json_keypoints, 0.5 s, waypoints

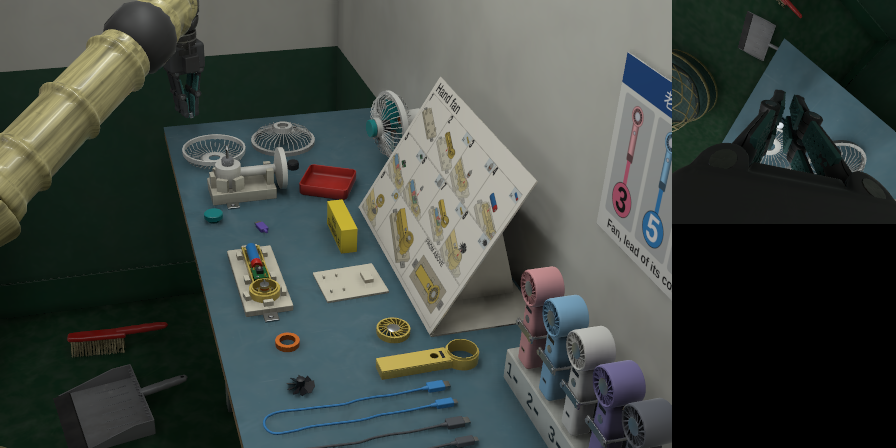R 803 344 80, 1 0 -100, 100 -8 1, 10. Base. Camera -120 -1375 929, 53 68 -51, 79 -61 2
{"arm": {"points": [802.1, 343.5, 199.5, 788.1, 345.0, 79.4, 817.7, 342.8, 79.7]}, "base": [0.0, 0.0, 0.000]}

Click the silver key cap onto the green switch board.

{"arm": {"points": [746.9, 252.3, 258.1, 737.2, 254.4, 138.1, 757.1, 251.5, 138.1]}, "base": [0.1, 0.0, 0.001]}
